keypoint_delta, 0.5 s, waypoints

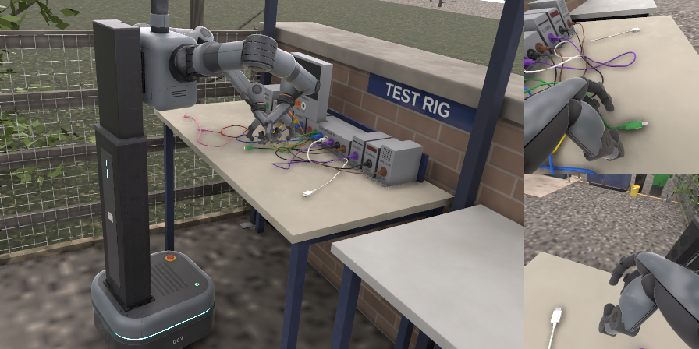R 110 577 1555, 33 88 -34, -88 15 -45, 18, tips 17 23 108, 26 71 109, 6 44 75, -13 40 67. L 23 702 1868, -34 88 -32, -83 -11 55, 17, tips 17 -23 108, 26 -69 109, 6 -44 75, -13 -40 67. Base. Camera 1568, 3 41 91, 100 -7 0

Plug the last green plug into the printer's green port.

R500500500504500501496501497t500500500i500500500m500500500r500500500 L469507475524513513518509519t500500500i500501500m500500500r500500500 B500500500
